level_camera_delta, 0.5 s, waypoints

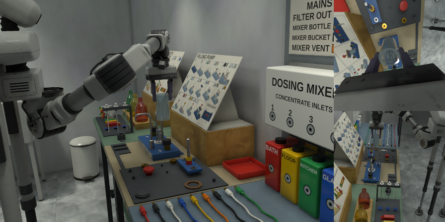R -30 230 1220, -1 100 -1, -95 -1 -30, 51. Base. Camera 485, -1 23 97, 100 5 0

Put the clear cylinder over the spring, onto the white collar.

R481488623500500499492
